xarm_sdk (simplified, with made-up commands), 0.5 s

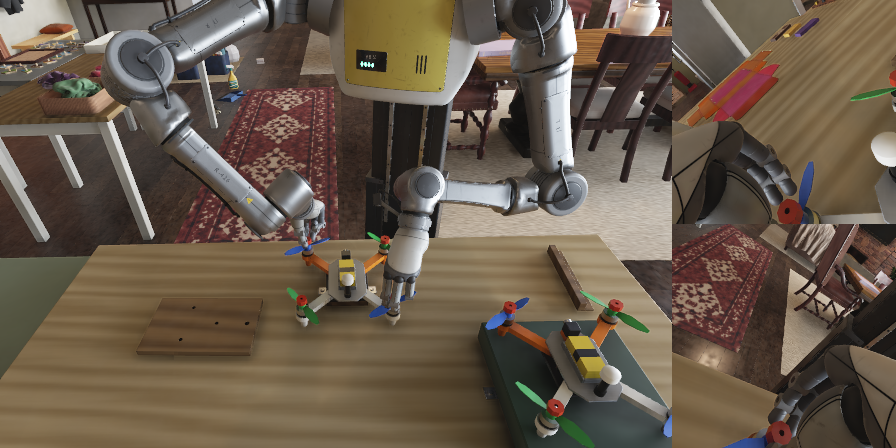R 276 -157 904, 1 0 -100, -99 -10 -1, 14, tips 16 36 133, 26 67 136, 7 66 135, -11 43 68. L 386 97 906, 0 -1 -100, -100 -5 0, 30, tips 15 -28 134, 25 -74 135, 7 -74 135, -11 -43 71. Base. Camera 976 221 1532, -74 -31 -59, -37 93 -3
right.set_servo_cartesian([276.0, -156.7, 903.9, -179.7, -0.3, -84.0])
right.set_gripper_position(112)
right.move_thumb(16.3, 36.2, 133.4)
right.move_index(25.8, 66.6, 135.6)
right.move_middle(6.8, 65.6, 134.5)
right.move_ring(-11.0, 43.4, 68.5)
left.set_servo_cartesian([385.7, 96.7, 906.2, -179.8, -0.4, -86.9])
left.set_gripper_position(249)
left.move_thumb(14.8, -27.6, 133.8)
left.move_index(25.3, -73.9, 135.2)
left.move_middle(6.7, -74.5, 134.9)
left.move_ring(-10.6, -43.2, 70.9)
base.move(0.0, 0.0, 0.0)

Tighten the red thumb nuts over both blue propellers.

right.set_servo_cartesian([276.3, -159.3, 904.2, -179.9, 0.1, -143.5])
right.set_gripper_position(1)
right.move_thumb(17.3, 57.4, 125.4)
right.move_index(23.4, 54.4, 130.3)
right.move_middle(5.7, 57.5, 130.3)
right.move_ring(-11.0, 44.6, 63.4)
left.set_servo_cartesian([385.2, 95.3, 906.0, -180.0, 0.0, -87.2])
left.move_thumb(15.1, -27.2, 133.9)
left.move_index(25.3, -73.8, 135.2)
left.move_middle(6.0, -74.2, 135.1)
left.move_ring(-10.6, -44.0, 70.7)
